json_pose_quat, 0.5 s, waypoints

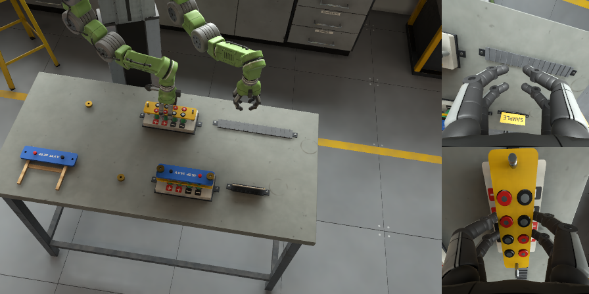R 432 65 74, 0 0 -100, -91 42 0, 52, tips 18 -34 146, 18 34 146, -18 34 146, -18 -34 146. L 541 364 154, 0 1 -100, 23 97 0, 22, tips 18 19 146, 18 -19 146, -18 -19 147, -18 19 146. Base. Camera 1531 -137 1548, -50 21 -84, 29 95 6
{"right": {"position": [0.432, 0.065, 0.074], "rotation": [0.000, 0.537, -0.844, 0.002], "gripper": 0.052, "thumb": [0.018, -0.034, 0.146], "index": [0.018, 0.034, 0.146], "middle": [-0.018, 0.034, 0.146], "ring": [-0.018, -0.034, 0.146]}, "left": {"position": [0.541, 0.364, 0.154], "rotation": [0.002, -0.116, -0.993, -0.002], "gripper": 0.022, "thumb": [0.018, 0.019, 0.146], "index": [0.018, -0.019, 0.146], "middle": [-0.018, -0.019, 0.147], "ring": [-0.018, 0.019, 0.146]}, "base": [0.000, 0.000, 0.000]}

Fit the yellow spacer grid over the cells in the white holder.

{"right": {"position": [0.431, 0.065, 0.061], "rotation": [0.000, 0.537, -0.844, 0.001], "gripper": 0.038, "thumb": [0.018, -0.018, 0.142], "index": [0.018, 0.010, 0.140], "middle": [-0.018, 0.010, 0.140], "ring": [-0.018, -0.010, 0.140]}, "left": {"middle": [-0.018, -0.020, 0.147]}}
